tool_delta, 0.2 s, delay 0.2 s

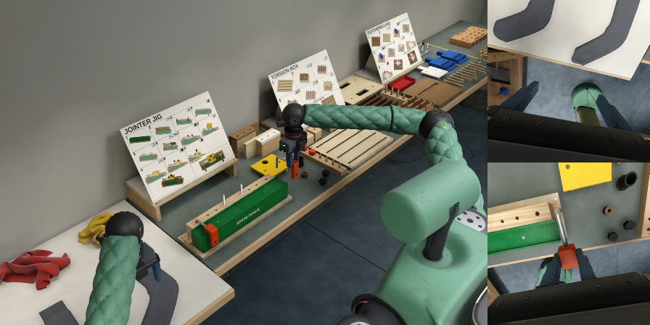R 158 1090 1540, 1 100 0, 70 -1 72, 29. L -301 991 847, 0 100 0, 72 0 70, 110. Base. Camera 1264, -2 58 82, 100 3 0

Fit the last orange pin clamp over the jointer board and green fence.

R507442511500500503486 L500500500 B500500500
